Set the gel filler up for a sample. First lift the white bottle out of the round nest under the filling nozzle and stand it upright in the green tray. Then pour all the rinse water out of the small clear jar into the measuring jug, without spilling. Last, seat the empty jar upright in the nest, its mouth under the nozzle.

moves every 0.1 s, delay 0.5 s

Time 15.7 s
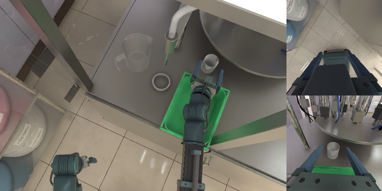C574 R568722346537544582591500458078e541694270 L442757251500600500594500535080e442694226

hold
hold
hold
R501503502498500501500
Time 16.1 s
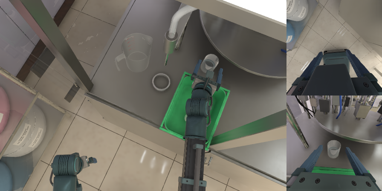C574 R569724347536548580591500459078e542694272 L442757251500600500594500535080e442694226

R503509505495500502500
R505516510491500504500
R507521514488500505500
R507520515489500505500
R505516512491500504478
R504511509493500503500
R504507508495500502500
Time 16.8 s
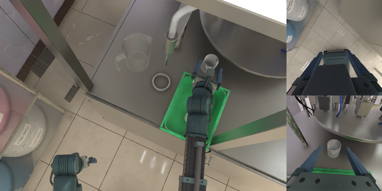C574 R570727349535553577591500459078e544694277 L442757251500600500594500535080e442694226

R503503504497500501500
hold
R500499498500500501494
hold
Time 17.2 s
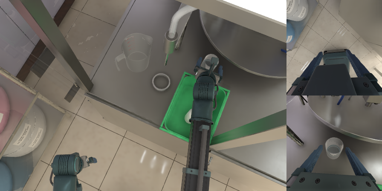C574 R573736355531566568591500459078e548694288 L442757251500600500594500535080e442694226

R499499499500500500500
L500499499
R499498499
R498496497502500500500
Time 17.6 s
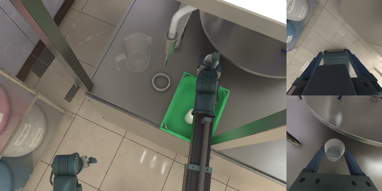C574 R574738357530569566591500459059e550694291 L442757251500600500594500535080e442694226

R495493495503500499500
R492488493505500498500
R490486491507500497500
R490486491506500497500
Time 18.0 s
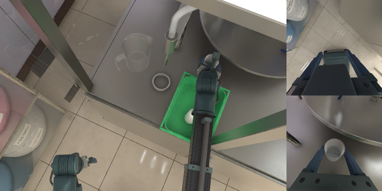C574 R574738357530569566591500459059e549694291 L442757251500600500594500535080e442694226

R492489493504500498500
R495494496502500499500
hold
R500497499
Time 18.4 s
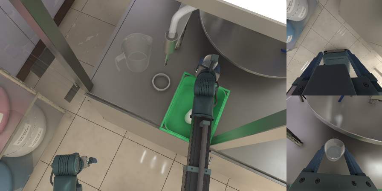C574 R571735355531565569591500459059e546694285 L442757251500600500594500535080e442694226

hold
L500498499
R500493499e500495500 L500494499e500495500
R500486499e500488500 L500487499e500488500
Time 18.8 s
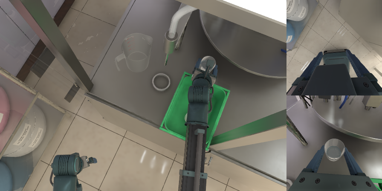C574 R568732353533560573591500459059e543694282 L442757251500600500594500535080e442694226

R499478499e500482499 L499479499e500482500
R499472499e499478498 L499473499e500478500
R499468499e499478497 L500469499e500478500
R500471498e499478498 L500471499e500478500
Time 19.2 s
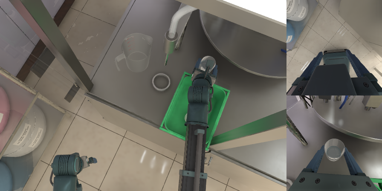C574 R569732353533560573591500459059e543693282 L442756251500600500594500535080e442693226

R500472498e500478499 L500470499e500478500
R500473499e500478500 L499471499e500478500
R500477499e501479502 L499474499e500479500
R500485499e501484502 L500482499e500484500
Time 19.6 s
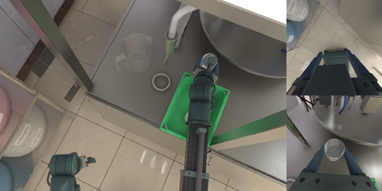C574 R568723353533559573591500459059e543684282 L442748251500600500594500535080e442684226

hold
hold
hold
hold
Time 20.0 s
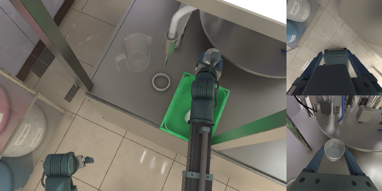C574 R568713353533559574591500459059e543674282 L442738251500600500594500535080e442674226

hold
R494497495501500500500
R487496491501499500500
R479495485501499499500
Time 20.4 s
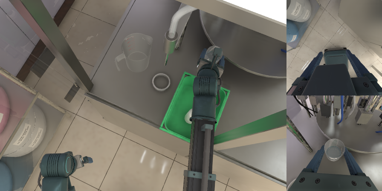C574 R569711353533560573591500459059e543672282 L442735251500600500594500535080e442672226

R472495480502498499500
R464494475502498499500
R459493472502498499500
R456493470503498499500
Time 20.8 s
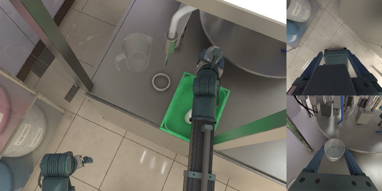C574 R567710352533560573591500459059e541672280 L442735251500600500594500535080e442672226

R455493470503497499500
R455493471503497499500
R454493474503497499500
R452491482504497499500
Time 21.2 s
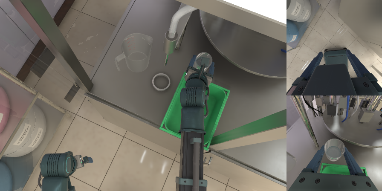C574 R553709343532558575592500461059e529672268 L442735251500600500594500535080e442672226

R452489491505497499500
R458488502506497499500
R466487510506497499500
R477490512505498499500
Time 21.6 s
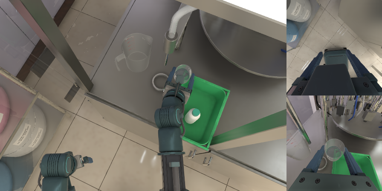C574 R534706331530554579594500465059e514672254 L442735251500600500594500535080e442672226

R486492510503499500500
R494495505502499500500
hold
hold
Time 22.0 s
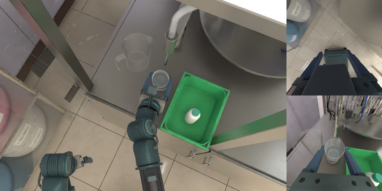C574 R514702329527547584595501469059e501672252 L442735251500600500594500535080e442672226

hold
hold
hold
hold
